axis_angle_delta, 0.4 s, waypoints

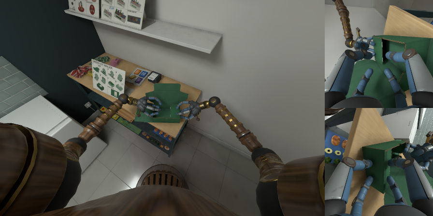R 623 -106 65, -1 80 -59, 69 44 57, 64, tips 0 -40 179, 45 3 181, 5 44 179, -40 0 179. L 613 83 119, 2 -93 -36, -68 25 -69, 61, tips 0 41 179, 39 0 179, 0 -40 179, -39 0 178. Base. Head 5 55. Camera 105 6 858, 57 5 -82, 9 -100 0

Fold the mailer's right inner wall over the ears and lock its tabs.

right position: 0.0 0.0 -0.6; rotation: -0.53 0.85 0.08 0.7; gripper: 4.8; thumb: 0.0 -0.1 0.0; index: -0.4 -0.5 -0.1; middle: -0.8 -0.6 -0.1; ring: -0.1 0.0 0.1
left position: -0.1 -0.2 -0.8; rotation: -0.88 -0.47 0.07 2.1; gripper: 7.1; thumb: 0.0 0.9 0.2; index: 0.1 0.0 0.0; middle: 0.0 0.0 0.0; ring: -0.2 0.2 0.0
base: 0.0 0.0 0.0
head: -0.3 0.1
